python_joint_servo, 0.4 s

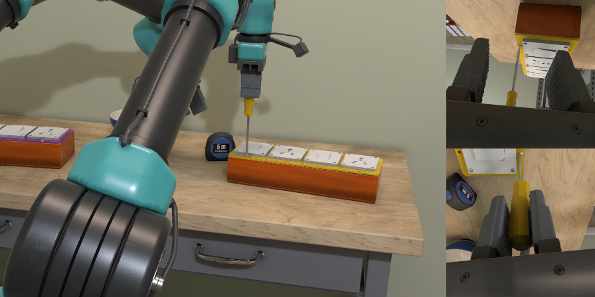R joints -25 61 52 -19 76 -82, 768 17 212, 0 0 -100, -92 -39 0, 20. L joints -4 54 62 13 67 -91, 761 163 147, -4 -53 -85, 100 -2 -4, 57. Camera -400 -595 506, 82 48 -31, 51 -86 3
right.servo_j([-0.440, 1.069, 0.907, -0.326, 1.331, -1.432])
right.gripper.move(0.020)
left.servo_j([-0.071, 0.934, 1.077, 0.229, 1.171, -1.595])
left.gripper.move(0.057)

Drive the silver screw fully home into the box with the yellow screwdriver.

right.servo_j([-0.441, 1.064, 0.927, -0.331, 1.320, -0.586])
right.gripper.move(0.000)
